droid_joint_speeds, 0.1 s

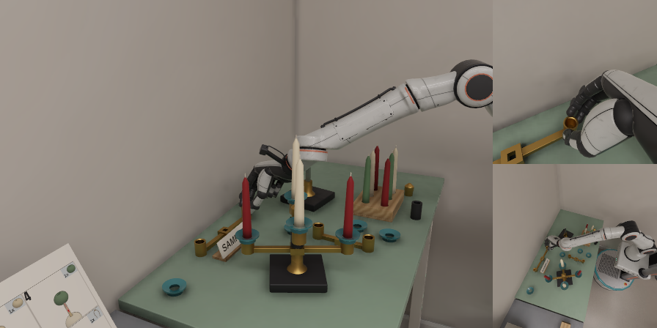R joints -26 47 72 -65 36 109, 858 299 42, 34 34 -88, 74 -67 3, 23, tips 22 47 176, 33 92 177, 9 89 178, -14 58 81, -31 59 74. Torso joints 368. Base. Camera 144 1292 627, 55 -76 -34, -82 -58 -3

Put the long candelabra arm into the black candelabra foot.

[0.11, -0.13, 0.26, -0.26, 0.04, 0.38, 0.94, 0.000, -0.019, 0.009, 0.000, 0.010, 0.000, 0.000, 0.000, 0.000, 0.000, 0.000, 0.000, 0.000, 0.000, 0.000, 0.000, 0.000, 0.000, 0.00]
